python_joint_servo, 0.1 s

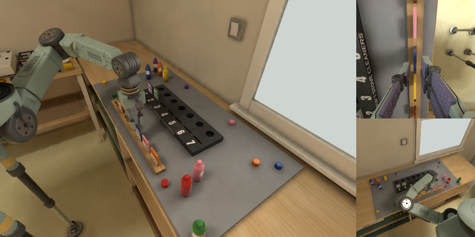R joints -58 110 78 125 67 88 22, 598 -57 120, 0 0 -100, -100 0 0, 20. Torso joints 618. Base. Camera 431 -614 606, 43 64 -64, 84 -54 2
arm.servo_j([-1.008, 1.918, 1.369, 2.173, 1.174, 1.531, 0.381])
arm.gripper.move(0.020)
torso.move(0.618)
base.move(0.000, 0.000, 0.000)

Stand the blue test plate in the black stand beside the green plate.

arm.servo_j([-0.998, 1.895, 1.421, 2.193, 1.222, 1.498, 0.367])
